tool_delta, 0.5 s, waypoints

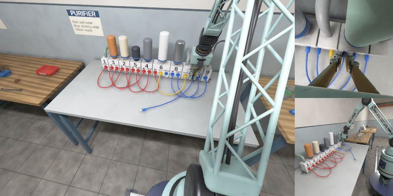R 356 588 834, 5 97 25, 98 0 -19, 15. Base. Head -24 45. Camera 651, 0 70 71, 100 0 0

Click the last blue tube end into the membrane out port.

R499500493500500500512 B500500500
